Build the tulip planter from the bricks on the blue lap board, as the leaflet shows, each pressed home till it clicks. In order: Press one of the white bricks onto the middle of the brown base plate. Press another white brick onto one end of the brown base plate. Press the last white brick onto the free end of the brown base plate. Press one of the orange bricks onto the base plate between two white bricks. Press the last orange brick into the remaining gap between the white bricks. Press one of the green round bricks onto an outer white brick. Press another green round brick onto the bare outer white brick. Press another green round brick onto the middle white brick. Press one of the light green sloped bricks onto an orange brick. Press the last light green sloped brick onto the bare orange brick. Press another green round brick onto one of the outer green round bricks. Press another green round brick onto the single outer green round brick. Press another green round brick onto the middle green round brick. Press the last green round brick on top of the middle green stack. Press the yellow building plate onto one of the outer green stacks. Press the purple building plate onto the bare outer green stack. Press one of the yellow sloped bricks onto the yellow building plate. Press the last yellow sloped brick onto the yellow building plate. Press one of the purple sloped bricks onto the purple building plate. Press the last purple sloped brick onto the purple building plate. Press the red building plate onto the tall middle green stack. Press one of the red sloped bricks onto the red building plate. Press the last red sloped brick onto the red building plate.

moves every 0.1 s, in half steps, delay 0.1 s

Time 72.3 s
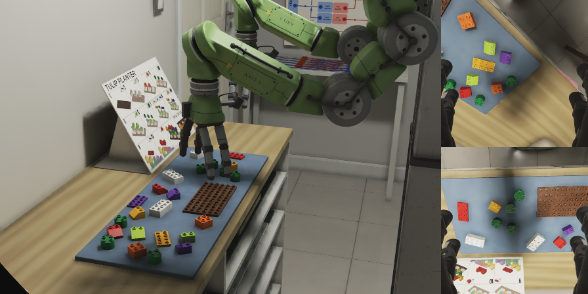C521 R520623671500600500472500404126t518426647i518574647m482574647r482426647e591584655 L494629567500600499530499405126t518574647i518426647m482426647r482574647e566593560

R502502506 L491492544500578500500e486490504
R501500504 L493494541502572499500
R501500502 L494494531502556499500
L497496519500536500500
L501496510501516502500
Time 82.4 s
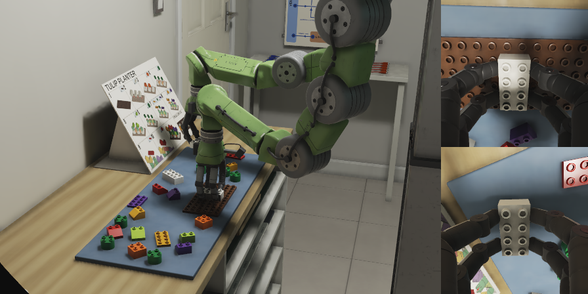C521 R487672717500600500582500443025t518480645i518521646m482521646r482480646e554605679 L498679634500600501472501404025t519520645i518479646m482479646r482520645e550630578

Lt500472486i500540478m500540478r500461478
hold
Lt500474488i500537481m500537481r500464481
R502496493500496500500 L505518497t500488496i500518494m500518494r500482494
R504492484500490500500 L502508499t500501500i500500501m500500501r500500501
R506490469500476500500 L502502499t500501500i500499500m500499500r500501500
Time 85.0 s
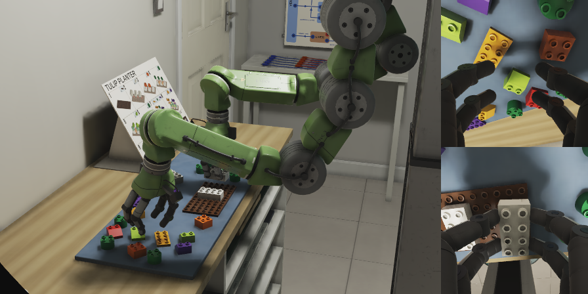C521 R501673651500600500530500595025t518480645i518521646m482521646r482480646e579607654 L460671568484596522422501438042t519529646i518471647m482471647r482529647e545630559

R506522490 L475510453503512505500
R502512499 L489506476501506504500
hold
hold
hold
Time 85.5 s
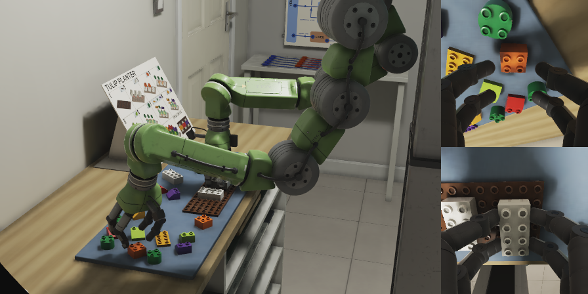C521 R502677649500600500526500596025t518480645i518521646m482521646r482480646e579608654 L456673562482595526418500443042t519529646i518471647m482471647r482529647e542629556

hold
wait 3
L504498501
hold
R502500501
hold
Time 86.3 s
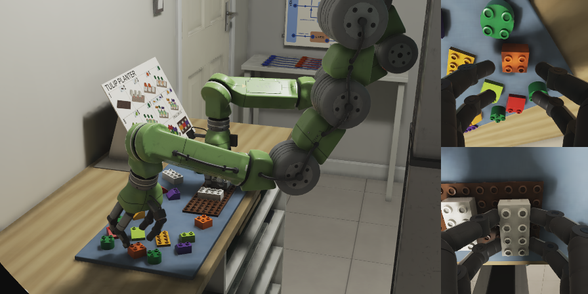C521 R502677649500600500527500596025t518480645i518521646m482521646r482480646e579608654 L456673562482595525418500443042t519529646i518471647m482471647r482529647e542630556

hold
R501502502
R501504504
R503506503
R502508501
R502512501
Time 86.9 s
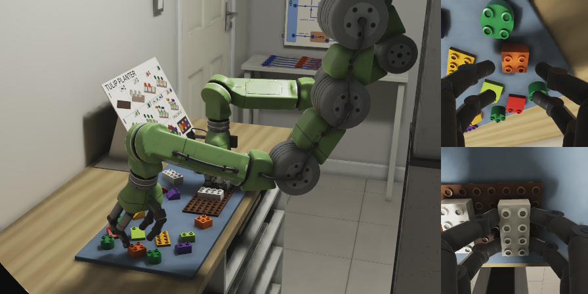C521 R502678650500600500527500596025t518480645i518521646m482521646r482480646e579608654 L456673562482595525418500443042t519529646i518471647m482471647r482529647e542630556

R504518501
R506526500
R508532500
hold
hold
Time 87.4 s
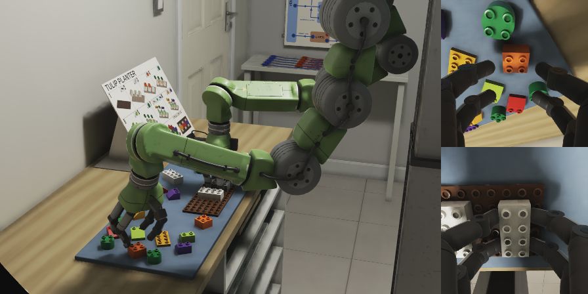C521 R502679650499600500527500596025t518480645i518521645m482521645r482480645e579609654 L457673562482595526418500443042t519529646i518471647m482471647r482529647e542629556

R504514501t500519492i500472488m500472488r500527488 L494514508
R502506501t500505498i500493498m500493498r500507498 L491526513
R502502501t500499500i500501500m500500501r500500501 L492528510
R502502501t500499500i500501500m500501500r500499500 L499518504t500498500i500504500m500503500r500497500
R502500501500500500500t500499500i500501500m500501500r500499500 L502510501t500492500i500509500m500509500r500492500
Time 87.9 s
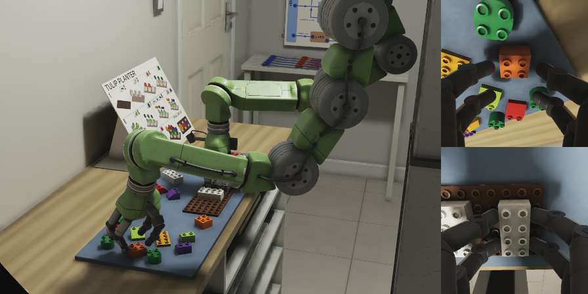C521 R502679650500600500527500596029t518478645i518523646m482523646r482478646e579609654 L455678563483595526418500443041t519529646i518472647m482471647r482528647e542630557

R502496501t500498500i500501500m500502500r500499500 L502504499t500489500i500513500m500512500r500488500
R501480502t500495500i500505500m500505500r500495500 L502502499t500489500i500513500m500513500r500488500
R493464504500506500500t500493500i500506500m500506500r500493500 Lt500497501i500502500m500512500r500488500
R462464521500524500500t500495501 Lt500490496i500518493m500513494r500487495
R428476540500542500500t500498501r500497501 L502498501t500479490i500533483m500525485r500475486
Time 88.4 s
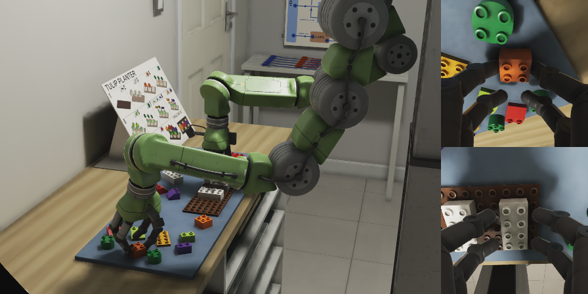C521 R499674651500600500533500594041t518471646i518528646m482528646r482472646e576607654 L455679563482595525418500443027t519522648i518479648m482488646r482512646e542630557

R408486550500552500500m500501501 L500492500t500469483i500544473m500533476r500468477
R404494553500556500500i500500501 L500482500i500542475m500525483r500475483
R408500552501554502500 L502466499t500468484i500544474m500526484r500474484
R417502547501550502500 L502454501t500469485
R440506533501536502500 L502464501
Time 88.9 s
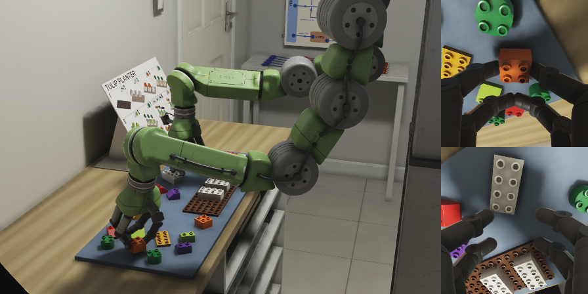C521 R475673664501600500572499569042t518471646i518529647m482529647r482471647e551604658 L455673563482595525418500443024t519520646i518480647m482496641r482505641e541629557

R462508521501524502500
R484508510
L502498499
R504500499501500502500
hold
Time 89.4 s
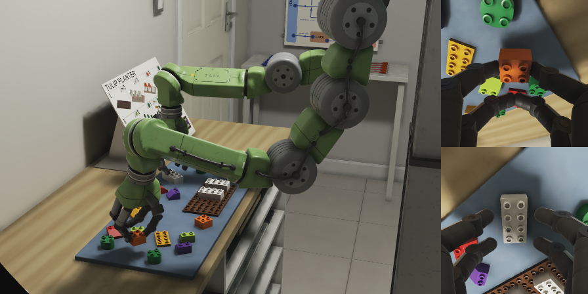C521 R469674667501600500579500561042t518471646i518529647m482529647r482471647e546603660 L455671563482595525418500443024t519520646i518480647m482496641r482505642e541629557

hold
R501514502
R501528502
R502528501
R502520501t500503500i500496500m500497500r500503500
